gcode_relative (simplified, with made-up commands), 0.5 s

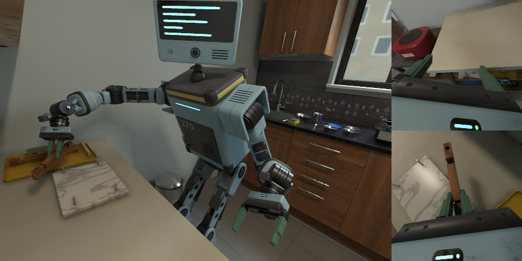R 652 -250 923, 32 51 -80, 85 -53 0, 18. L 308 471 890, 90 15 -41, -4 -91 -42, 110. Base. Camera 710 636 1300, -66 -69 -31, -73 67 7

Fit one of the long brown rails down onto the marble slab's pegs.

T1 G91 G1 X-15.9 Y75.1 Z-2.6 A-0.2 B0.5 C20.4 S8.0
